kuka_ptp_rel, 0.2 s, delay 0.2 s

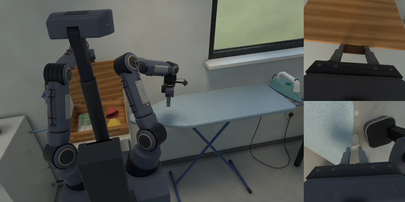R joints -45 41 -98 104 -147 -72 46, 374 -364 1042, 0 9 -100, -97 24 2, 22. L joints -48 39 -40 60 -11 46 20, 675 72 1264, 76 0 -65, -1 100 -1, 60. Torso joints 538. Base. Camera -679 -96 1745, 84 -13 -53, -20 -98 -7

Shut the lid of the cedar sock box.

R: PTP_REL {A1 0.05, A2 0.02, A3 0.06, A4 -0.02, A5 0.02, A6 0.01, A7 0.01}
L: PTP_REL {A1 -5.22, A2 -3.28, A3 -2.49, A4 6.81, A5 -1.20, A6 1.02, A7 1.84}
L: GRIP(57.1)
